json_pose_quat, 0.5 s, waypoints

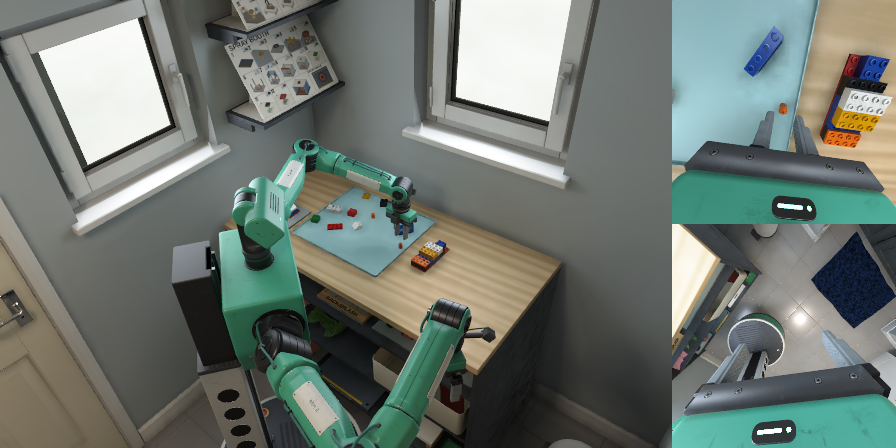R 447 -366 272, 0 0 -100, 0 -100 0, 110. L 572 407 70, -1 0 -100, 57 -82 0, 29. Base. Camera 123 -1094 1374, 11 78 -62, 98 -20 -8
{"right": {"position": [0.447, -0.366, 0.272], "rotation": [0.000, -1.000, 0.000, 0.001], "gripper": 0.110}, "left": {"position": [0.572, 0.407, 0.070], "rotation": [0.001, -0.955, -0.298, 0.003], "gripper": 0.029}, "base": [0.000, 0.000, 0.000]}

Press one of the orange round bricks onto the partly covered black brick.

{"left": {"position": [0.571, 0.409, 0.027], "rotation": [0.001, -0.955, -0.298, -0.001]}}
